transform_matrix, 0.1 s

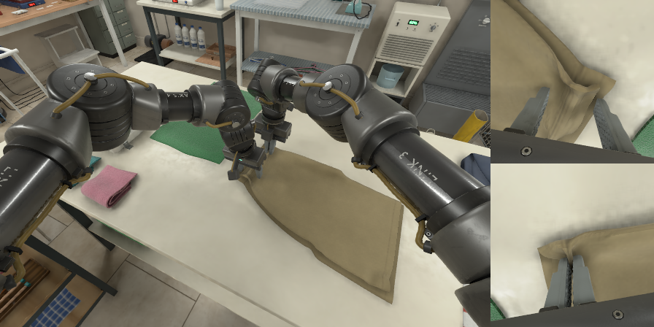R 686 -138 881, 1 0 -100, -56 -83 -1, 5. L 595 -62 886, 18 -19 -96, 55 83 -6, 56. Base. Head -5 48. Camera 129 -7 1439, 67 -6 -74, -9 -100 0
right matrix: 0.829 -0.560 0.007 0.686 -0.560 -0.829 0.002 -0.138 0.005 -0.005 -1.000 0.881; gripper: 0.005
left matrix: -0.813 0.552 0.184 0.595 0.520 0.832 -0.193 -0.062 -0.260 -0.061 -0.964 0.886; gripper: 0.056
base: 0.000 0.000 0.000
head: -0.087 0.837

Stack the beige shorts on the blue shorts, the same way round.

right matrix: 0.829 -0.559 0.006 0.686 -0.559 -0.829 0.001 -0.138 0.004 -0.004 -1.000 0.881; gripper: 0.000
left matrix: -0.813 0.552 0.184 0.595 0.521 0.832 -0.193 -0.061 -0.260 -0.061 -0.964 0.882
head: -0.088 0.836
